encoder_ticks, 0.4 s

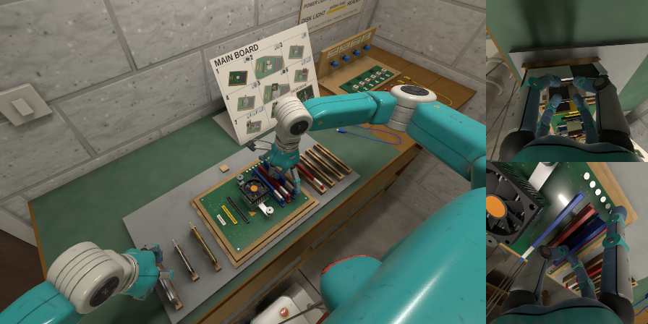R joints 64 43 -59 106 -103 93 -20, 431 -148 941, 0 5 -100, 2 -100 -5, 0, tips 0 -5 122, 81 0 120, 0 7 122, -76 0 122. L joints 65 76 -69 129 -99 65 113, 386 244 964, 17 -23 -96, 71 70 -4, 29, tips 0 21 123, 21 0 123, 0 -21 123, -21 0 123. Torso joints 480. Base. Camera 158 162 1521, 51 -35 -79, -58 -81 -2
2778,2539,1372,3249,880,3111,1817,0,0,-5,122,81,0,120,0,7,122,-76,0,122,2788,2917,1260,3519,924,2788,3339,29,0,21,123,21,0,123,0,-21,123,-21,0,123,480,0,0,2048

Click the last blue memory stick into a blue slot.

2774,2537,1369,3247,875,3107,1816,0,0,18,103,86,0,117,0,-26,92,-76,0,122,2788,2917,1260,3519,924,2788,3338,29,0,21,123,21,0,124,0,-22,123,-21,0,123,480,0,0,2048
